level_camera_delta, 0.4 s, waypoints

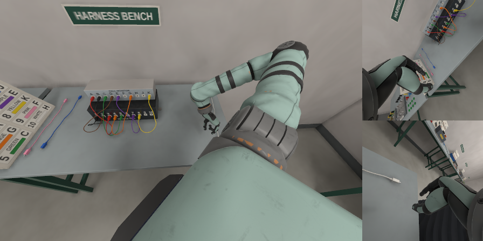R 152 508 327, -11 98 -15, 82 1 -57, 15, tips 13 20 104, 13 59 105, 6 37 62. L -585 280 4, -25 97 -2, 8 0 -100, 15, tips 13 -20 104, 13 -59 105, 5 -36 62. Base. Head -49 51. Camera 632, 2 79 61, 100 -2 0

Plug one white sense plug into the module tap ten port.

R570543515502447498501t501500500i500500500m500500500 L499500499501500499501t500501501i500500500m500499500 B500499500
